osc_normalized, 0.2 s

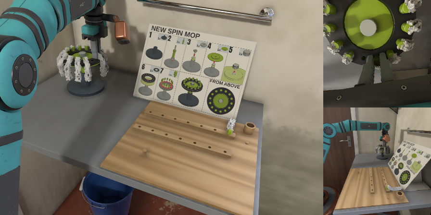R 864 176 160, 0 2 -100, 100 4 0, 13. Camera 53 -305 545, 80 20 -56, 28 -96 7

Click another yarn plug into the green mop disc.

[0.010, 0.000, 0.002, -0.004, 0.003, 0.025, 0.99]
